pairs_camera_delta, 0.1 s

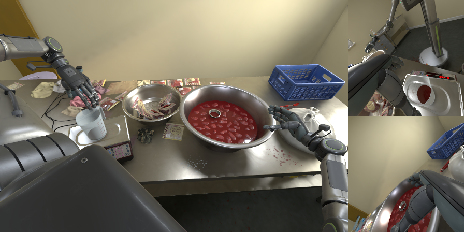R 446 4 760, -83 -21 51, 52 -59 61, 114, tips 18 -22 142, 25 133 143, 5 134 144, -15 135 140, -34 132 117. L -444 -68 765, -2 76 65, -85 -35 38, 114, tips 18 23 141, 25 -135 142, 5 -135 144, -15 -135 139, -32 -125 121. Camera 830, 0 -72 -69

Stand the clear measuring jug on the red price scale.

done
